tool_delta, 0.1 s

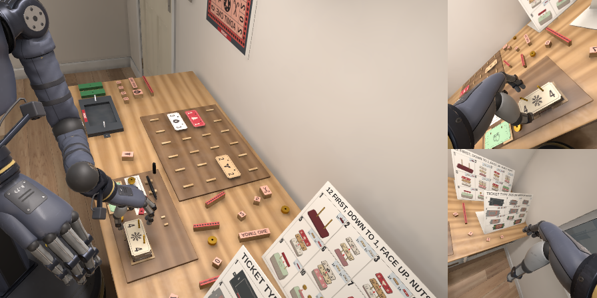R -201 475 314, 0 100 0, 92 0 -39, 96, tips 15 -12 123, 21 106 124, 4 106 125, -13 107 122, -28 104 102. L -171 802 623, 1 100 0, -92 1 -40, 60, tips 15 -9 125, 24 -84 125, 7 -84 125, -10 -41 66, -21 -39 59. Base. Camera 882, 6 64 77, 100 -10 0

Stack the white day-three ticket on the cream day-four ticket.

R500500500 L500500466500500500499t500500500i500500500m500500500r500500500l500500500 B500500500
